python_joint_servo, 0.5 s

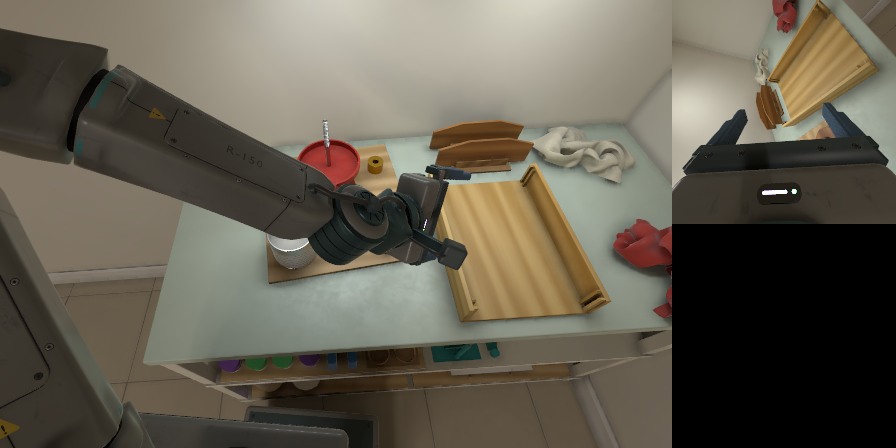R joints -41 49 -77 141 -23 -28 -42, 459 -271 1049, 49 -67 -55, -62 18 -77, 110. Torso joints 584. Camera 151 -135 1470, 56 7 -83, 7 -100 -4
arm.servo_j([-0.708, 0.856, -1.351, 2.463, -0.407, -0.496, -0.725])
arm.gripper.move(0.110)
torso.move(0.584)

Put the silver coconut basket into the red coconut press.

arm.servo_j([-0.992, 1.142, -1.405, 2.458, -0.840, -0.911, -1.144])
